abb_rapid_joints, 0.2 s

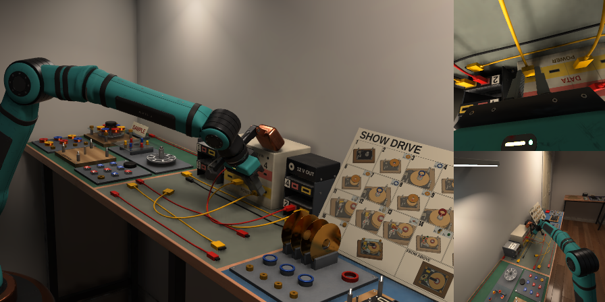R joints 69 21 82 33 58 -67, 473 -788 59, 55 -16 -82, 27 96 0, 22. Camera -761 -1619 576, 77 58 -27, 61 -79 3
MoveAbsJ [69.0,21.4,81.8,32.8,58.4,-66.6], vmax, fine, tool0;
g_MoveTo 22.3;

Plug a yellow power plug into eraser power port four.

MoveAbsJ [68.4,21.9,81.0,32.6,58.3,-66.0], vmax, fine, tool0;
g_MoveTo 0.4;
